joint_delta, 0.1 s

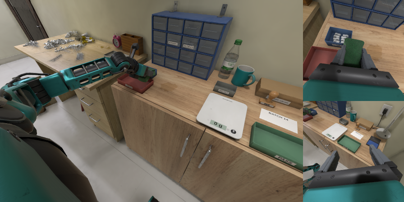R joints -12 50 52 135 -89 82 -24, 365 -342 256, 75 43 -51, 60 -76 24, 94. L joints 31 63 -33 95 -135 43 28, 591 410 80, 81 -1 -59, -1 -100 0, 46. Torso joints 128. Camera 108 47 428, 61 42 -68, 57 -82 0

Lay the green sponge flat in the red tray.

R500500499500499500500500 L446559516503540444492498
